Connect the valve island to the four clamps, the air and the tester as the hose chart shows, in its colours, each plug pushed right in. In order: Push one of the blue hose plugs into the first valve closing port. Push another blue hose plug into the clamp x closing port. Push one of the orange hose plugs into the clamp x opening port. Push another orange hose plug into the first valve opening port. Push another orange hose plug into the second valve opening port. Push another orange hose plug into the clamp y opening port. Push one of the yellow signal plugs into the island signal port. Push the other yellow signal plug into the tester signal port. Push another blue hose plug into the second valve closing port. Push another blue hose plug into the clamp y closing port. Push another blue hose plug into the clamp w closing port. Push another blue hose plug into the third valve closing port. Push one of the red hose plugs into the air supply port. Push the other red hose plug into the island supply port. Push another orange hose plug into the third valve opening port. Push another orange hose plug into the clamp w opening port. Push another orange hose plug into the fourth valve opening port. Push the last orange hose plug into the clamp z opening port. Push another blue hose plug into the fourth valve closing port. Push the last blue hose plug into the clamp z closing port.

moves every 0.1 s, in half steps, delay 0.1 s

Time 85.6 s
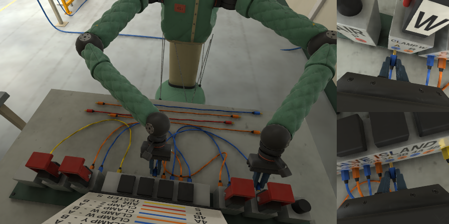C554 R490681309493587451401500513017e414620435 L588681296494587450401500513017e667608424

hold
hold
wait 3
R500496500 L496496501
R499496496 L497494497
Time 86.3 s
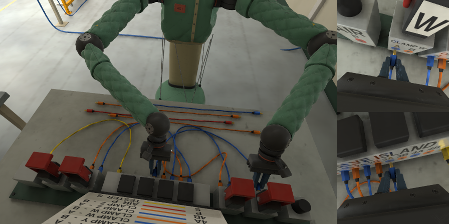C554 R490681308493587451401500513017e414620435 L588681296494587450401500513017e667608424

R499496494 L497494495
R496496493 L497496495
R496496493 L497496495
R496496493 L496496493
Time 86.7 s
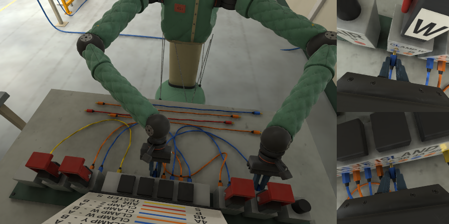C554 R490681307494587451401500513017e415620434 L587681294494587450401500513017e666608423

R496496493 L496496491
R496496491498500500500 L498496490
R496496489 L498496490
R496496491 L498496490
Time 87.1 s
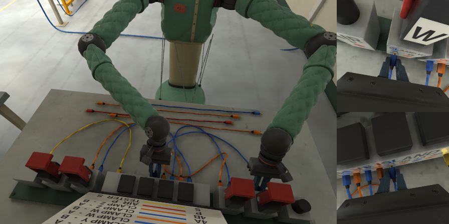C554 R489681305494587451401500513017e417620434 L587681293494587451401500513017e664609422

R496496489 L497496486
R495496487 L497496486
R495496487 L497496488
R496496491 L498496490
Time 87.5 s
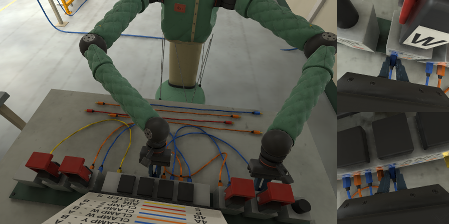C554 R489681304494587451401500513017e418620433 L587681291494587451401500513017e662609421

R496496493
R497496497 L497496495
R498496500 L498496498
R498496502 L498496502
